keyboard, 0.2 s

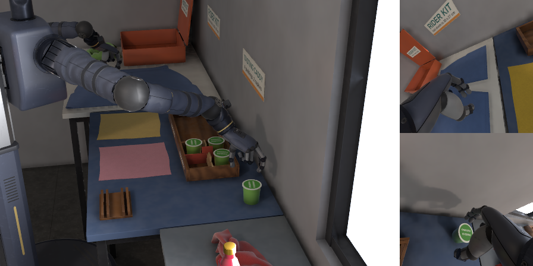R 139 850 1489, 4 100 -2, 94 -5 -35, 74, tips 15 2 124, 23 91 125, 6 91 125, -10 40 66, -21 39 60. L -393 788 2238, 0 100 0, -77 0 -64, 22, tips 15 -28 124, 24 -66 125, 7 -65 125, -10 -40 66, -22 -39 59. Base. Camera 960, 0 44 90, 100 1 0

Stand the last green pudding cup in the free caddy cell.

R> d6 s15 e8
